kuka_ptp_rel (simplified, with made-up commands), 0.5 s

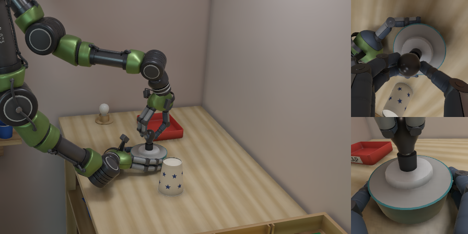R joints -1 0 50 106 -58 -33, 546 -87 25, 94 27 -22, 28 -96 0, 112, tips 0 -64 145, 12 65 147, -12 65 147. L joints -33 31 55 -16 -70 -134, 561 -86 104, -30 -6 -95, 94 17 -30, 27, tips 0 22 144, 12 -22 146, -12 -21 146. Torso joints 738. Base. Camera -68 -1469 835, 42 81 -40, 90 -44 6

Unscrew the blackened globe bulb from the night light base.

R: PTP_REL {A1 0.05, A2 -0.06, A3 0.08, A4 -0.02, A5 -0.05, A6 0.01}
R: GRIP(97.4)
L: PTP_REL {A1 -0.07, A2 -0.78, A3 1.42, A4 -1.92, A5 -22.32, A6 55.79}
L: GRIP(12.3)
